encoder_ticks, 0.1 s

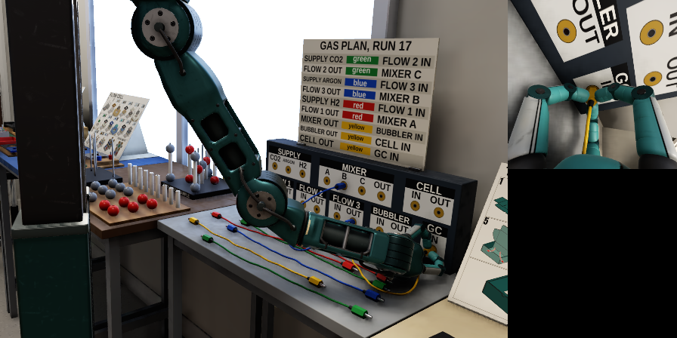R joints 22 25 52 64 -73 -35, 659 -23 45, 93 37 -9, 34 -69 64, 10, tips 0 -14 135, 11 7 136, -11 7 136. Torso joints 725. Base. Camera -50 -882 456, 31 93 -22, 95 -31 3
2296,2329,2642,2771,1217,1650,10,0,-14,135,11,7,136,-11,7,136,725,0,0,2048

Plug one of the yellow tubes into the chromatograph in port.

2295,2326,2653,2765,1214,1659,12,0,-16,135,12,7,136,-12,8,136,725,0,0,2048
